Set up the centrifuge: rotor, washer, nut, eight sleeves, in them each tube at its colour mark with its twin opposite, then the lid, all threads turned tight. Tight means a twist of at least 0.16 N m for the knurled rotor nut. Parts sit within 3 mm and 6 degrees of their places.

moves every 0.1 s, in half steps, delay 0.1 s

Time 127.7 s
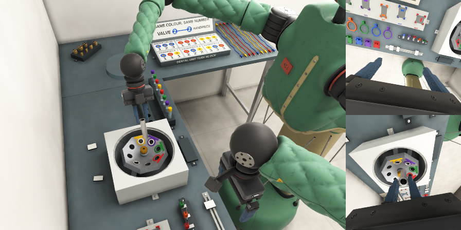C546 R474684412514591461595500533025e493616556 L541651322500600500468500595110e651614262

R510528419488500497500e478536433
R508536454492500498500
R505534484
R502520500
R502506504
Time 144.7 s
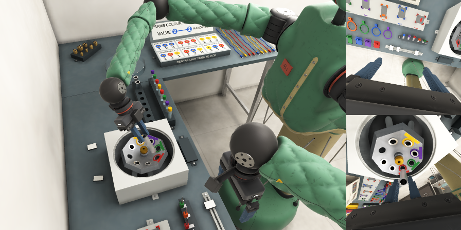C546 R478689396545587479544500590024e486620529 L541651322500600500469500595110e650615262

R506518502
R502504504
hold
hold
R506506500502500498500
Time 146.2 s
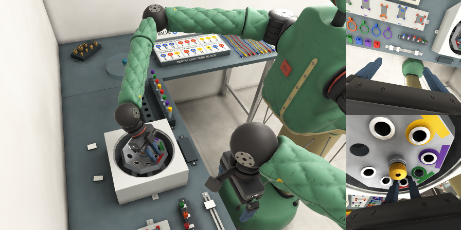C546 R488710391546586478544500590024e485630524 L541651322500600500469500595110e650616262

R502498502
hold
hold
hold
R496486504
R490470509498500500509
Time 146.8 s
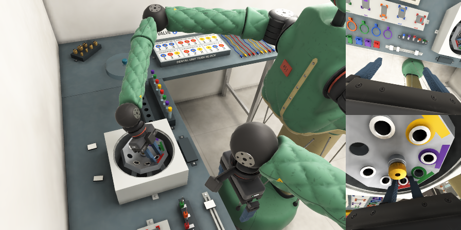C546 R488710391545587479544499590030e485630524 L541651322500600500469500595110e650616262

R483450519
R482442535500500502500
R479456563504500506500e506474538
R479480589505500510500e509480556
R476494607505500510500e514486571
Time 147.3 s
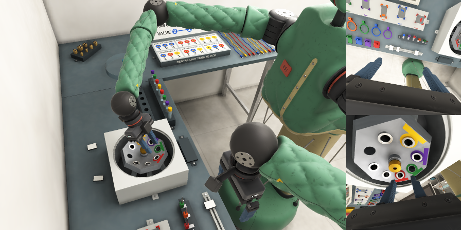C546 R484701398543588479544500590039e486625531 L541651322500600500469500595110e650616262

R476498613505500510500e518488579
R476500611507500512500e520492573
R476496607507500512500e522490571
R477500607507500510500e524492569
R476498609507500510500e528490573
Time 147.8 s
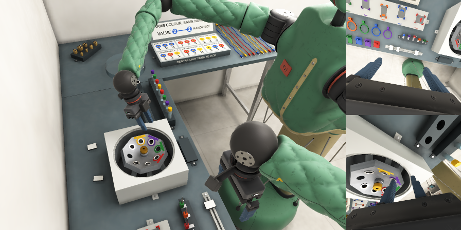C546 R477700426534592483544500590039e492620554 L541651322500600500469500595110e650616262

R476498613507500512500
R476498613505500512500
R476498611505500512500e533500566
R478500611507500510500e535498564
R476498609507500512500e537500562
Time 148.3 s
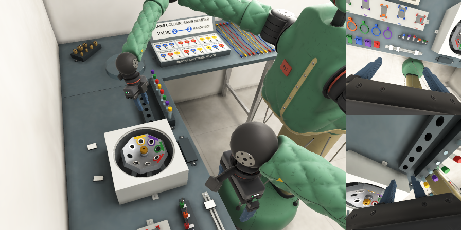C546 R471701454525596487544500590039e502618577 L541651322500600500469500595110e650616262

R476496609507500512500e539504562
R476496609507500512500e541502560
R476498611507500512500e543508560
R478498609505498510500e545508558
R478498609505500510500
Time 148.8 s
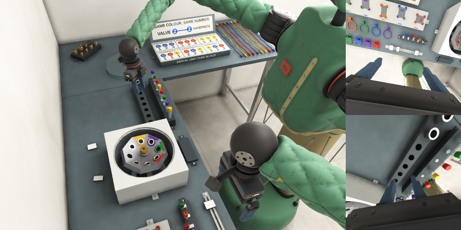C546 R464700483515599493544500590039e515618596 L541651322500600500469500595110e650616262

R476498607507500512500
R477502603507500512500
R482522579507500512500
R489544553507500512500e511512511
R493554522507500510500e494510496
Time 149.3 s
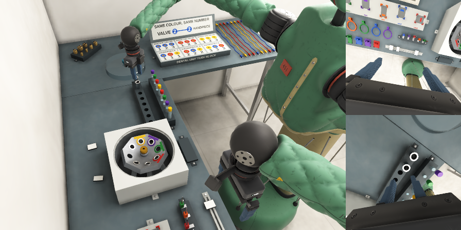C546 R458702509506600497544500590039e528621611 L541651323500600500468500595110e650616262

R498550506504500508500e483510485
R502542500e483510485
R504530500
R502514500
hold
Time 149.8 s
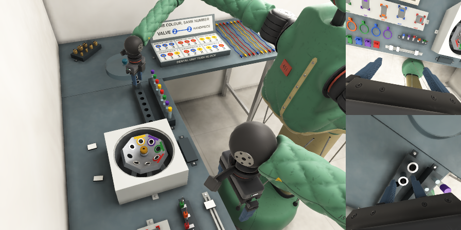C546 R457715512500600500544500590039e528624611 L540651323500600500469500595110e650616262

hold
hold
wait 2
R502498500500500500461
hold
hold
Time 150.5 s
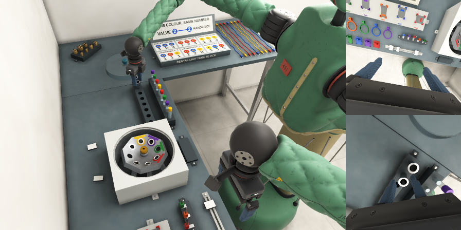C546 R457716512500600500544500590034e528624611 L541651323500600500469500595110e650616262

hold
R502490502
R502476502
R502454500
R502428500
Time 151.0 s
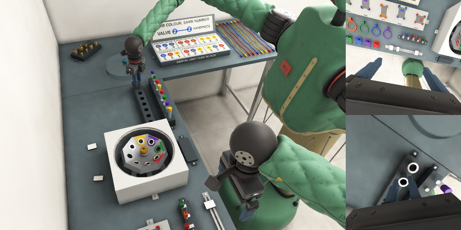C546 R457713512500600500544500590024e529623611 L541651323500600500469500595110e650616262

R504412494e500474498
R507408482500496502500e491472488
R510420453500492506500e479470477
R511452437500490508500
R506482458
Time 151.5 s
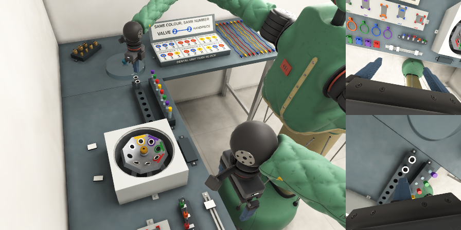C546 R458694507498600500541501591000e529618611 L541651323500600500468500595110e650616262

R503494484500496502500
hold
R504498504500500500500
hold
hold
